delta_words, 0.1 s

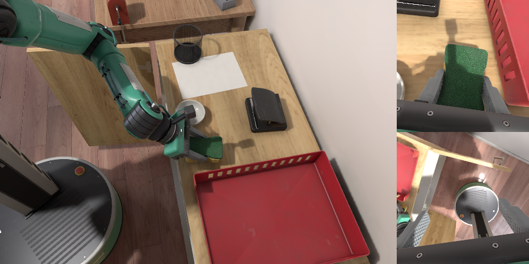R -156 351 -41, 0 100 0, -71 0 -70, 110. L 41 749 354, 70 71 0, -1 1 -100, 57. Camera 1663, 4 88 47, 100 -4 0

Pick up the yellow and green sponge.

R right 0 tipaway 0 L left 29 up 8 near 6 tipaway 0 close 1
